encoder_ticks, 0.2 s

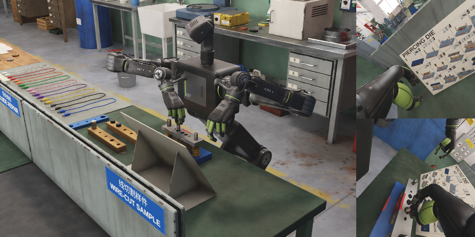R joints 104 22 -88 131 83 -54 37, 263 75 158, 0 2 -100, 19 98 2, 14, tips 16 33 124, 23 62 125, 6 62 125, -10 43 56, -22 42 51. L joints 82 100 -51 123 92 -83 27, 346 422 239, 0 0 -100, -100 -4 0, 31, tips 15 -24 124, 23 -70 126, 6 -70 125, -10 -40 66, -21 -39 59. Torso joints 368. Base. Camera 1325 1446 939, -56 -72 -41, -78 62 -3
3235,2302,1046,3539,2993,1431,2472,14,16,33,124,23,62,125,6,62,125,-10,43,56,-22,42,51,2985,3188,1472,3446,3095,1103,2356,31,15,-24,124,23,-70,126,6,-70,125,-10,-40,66,-21,-39,59,368,0,0,2048

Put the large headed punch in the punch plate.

3227,2301,1039,3541,2977,1434,2478,0,16,43,122,22,56,123,6,57,123,-10,43,56,-21,42,51,2985,3188,1472,3446,3095,1103,2356,31,15,-23,124,24,-70,125,6,-70,125,-10,-40,66,-21,-39,59,368,0,0,2048
